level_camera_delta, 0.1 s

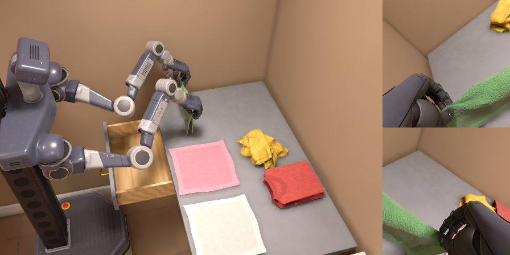R 5 1212 1231, -3 99 10, 97 0 23, 0, tips 18 46 121, 22 62 126, 4 58 125, -13 54 122, -28 55 109. L -45 1213 1436, 1 100 -5, -97 0 -24, 2, tips 17 -44 122, 21 -61 126, 4 -61 126, -13 -54 122, -28 -55 109. Base. Camera 2180, 0 73 68, 100 0 0

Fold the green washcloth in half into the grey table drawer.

R482498489501500497500t501520490i499482493m501492496r500500500l500500500 L483498489500500496498t502480490i500518493m501510496r500500500l500500500 B500500500
